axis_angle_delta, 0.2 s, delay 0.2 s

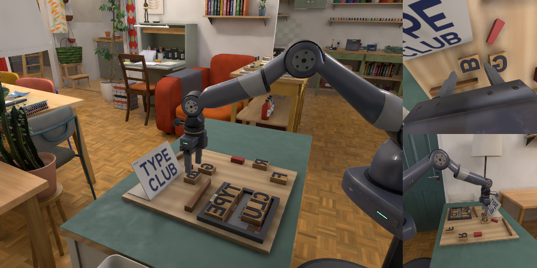R 630 -255 77, 0 0 -100, -61 -79 0, 66. Base. Camera 781 550 540, -20 -90 -39, -98 21 2

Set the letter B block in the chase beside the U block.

position: 0.1 -0.2 -0.5; rotation: 0.03 0.11 -0.99 0.5
